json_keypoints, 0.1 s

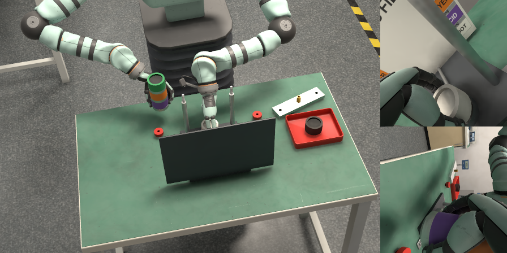R 364 -149 93, 61 4 -79, 0 100 6, 48, tips 13 7 105, 18 69 105, 4 68 106. L 480 -6 58, 6 0 -100, -100 0 -6, 49, tips 14 -7 105, 18 -69 106, 3 -68 105. Base. Camera 1727 -168 1479, -66 5 -75, 17 98 -8
{"right": {"points": [290.5, -154.5, 187.4, 363.7, -183.7, 90.6, 364.0, -115.3, 94.5], "thumb": [13.0, 7.2, 104.7], "index": [17.9, 68.5, 105.3], "middle": [3.9, 68.1, 106.0]}, "left": {"points": [473.1, -6.3, 177.7, 445.4, -5.7, 56.0, 514.1, -5.8, 59.8], "thumb": [13.7, -7.4, 104.6], "index": [18.0, -69.3, 105.5], "middle": [3.3, -68.5, 105.0]}, "base": [0.0, 0.0, 0.000]}

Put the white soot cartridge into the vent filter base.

{"right": {"points": [290.3, -154.2, 188.2, 363.5, -176.1, 91.9, 363.7, -122.4, 94.8], "thumb": [12.7, 31.1, 101.6], "index": [17.1, 53.3, 103.2], "middle": [4.4, 60.3, 105.0]}, "left": {"points": [472.7, -5.6, 176.3, 451.5, -4.8, 55.1, 505.7, -4.9, 57.8], "thumb": [15.1, -29.6, 101.6], "index": [17.0, -55.2, 103.2], "middle": [3.2, -59.4, 103.3]}, "base": [0.0, -0.1, 0.000]}
